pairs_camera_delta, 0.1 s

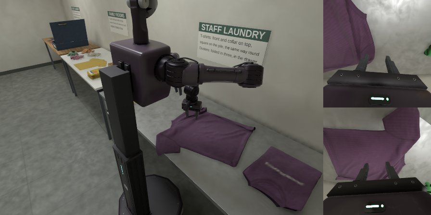R 190 56 1149, 13 73 67, -92 -17 36, 49. L 135 -122 1463, 19 78 60, -47 -46 75, 50. Base. Camera 1693, -4 -84 -54

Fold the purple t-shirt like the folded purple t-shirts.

R: position x=-41 y=+16 z=+22 rotation rx=-0.6 ry=-4.6 rz=-2.5 | L: position x=+11 y=+19 z=+11 rotation rx=-0.4 ry=-1.1 rz=-0.2 | base forward=+0 left=+0 turn_left=+0.0
